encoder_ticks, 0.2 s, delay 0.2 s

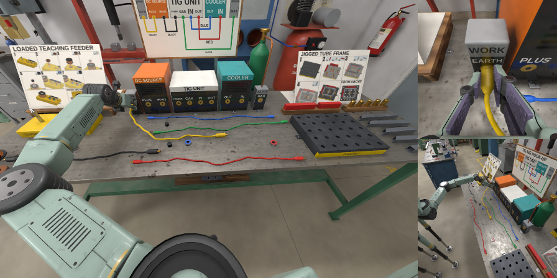R joints -53 94 87 69 89 46 -3, 1002 157 79, 73 -18 -66, -25 -97 0, 21. Torso joints 618. Base. Camera 234 -25 501, 68 -21 -70, -30 -95 0
1443,3122,3043,2833,3060,2567,2020,21,618,0,0,2048

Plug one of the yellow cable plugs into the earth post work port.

1439,3122,3042,2839,3061,2566,2017,36,618,0,0,2048
